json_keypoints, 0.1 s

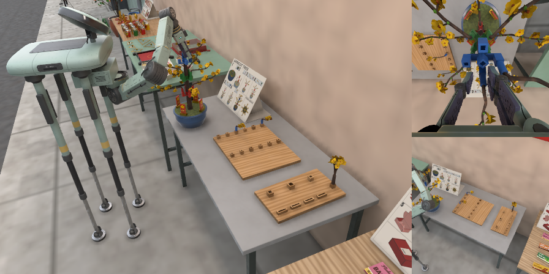R 633 104 444, 34 7 -94, -26 96 -3, 30. Base. Camera 670 -1701 1070, 1 83 -56, 99 -7 -8
{"arm": {"points": [592.4, 96.5, 556.2, 639.6, 80.1, 444.2, 626.5, 128.4, 442.9]}, "base": [0.0, 0.0, 0.000]}

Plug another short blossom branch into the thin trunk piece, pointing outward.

{"arm": {"points": [592.6, 96.5, 557.3, 639.6, 80.1, 445.2, 626.5, 128.4, 443.9]}, "base": [0.1, 0.0, 0.000]}
